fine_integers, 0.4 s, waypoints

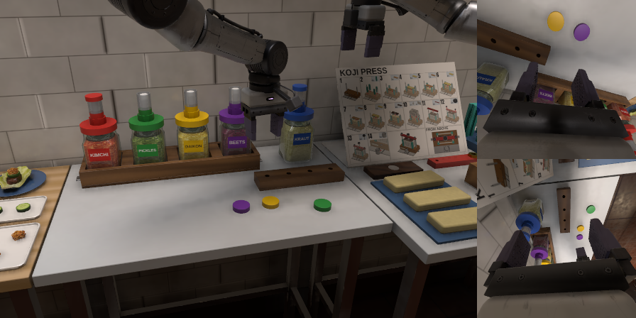R 160 -61 349, -1 0 -100, -98 17 1, 94. L 141 232 185, 0 0 -100, 9 100 0, 55. Base. Camera -560 677 515, 79 -43 -44, -47 -88 0
16003,-6051,34947,20190,-24051,-117,9400,14117,23175,18534,-1365,-31371,23,5468,0,0,0

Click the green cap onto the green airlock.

16011,-6049,34954,20196,-24058,-120,9400,5038,13668,10487,-1372,-31361,32,5468,-2,-8,0
